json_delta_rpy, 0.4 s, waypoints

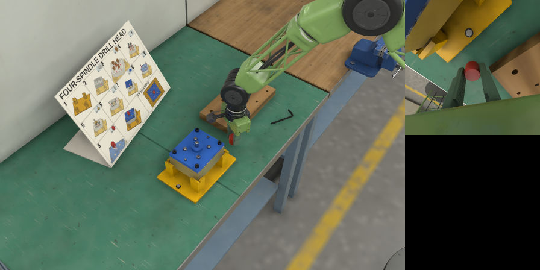R 903 77 34, 0 0 -100, 77 -63 0, 29. Base. Camera 586 1025 1202, 27 -60 -75, -91 -42 0

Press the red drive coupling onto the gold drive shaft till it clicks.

{"arm": {"position": {"x": 12.1, "y": 23.1, "z": 89.7}, "rotation": {"roll": -0.2, "pitch": 0.4, "yaw": -0.8}, "grip": 0.18}, "base": {"forward": 0.1, "left": 0.2, "turn_left": 0.0}}
